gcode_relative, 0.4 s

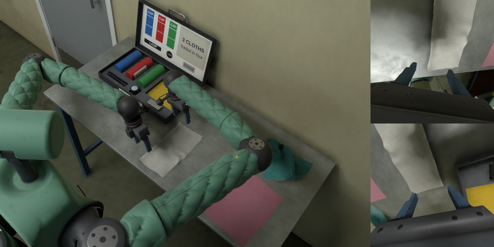R 745 47 77, -1 -25 -97, 14 96 -25, 76. L 521 75 75, -1 -30 -95, -14 -94 30, 76. Base. Camera -34 -569 1317, 49 37 -79, 64 -77 3

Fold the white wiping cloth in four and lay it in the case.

T1 G91 G1 X-2.8 Y-39.3 Z13.9 A5.9 B-1.0 C-12.8 S75.5
T2 G91 G1 X2.9 Y7.2 Z10.0 A1.4 B-3.7 C-12.8 S75.9
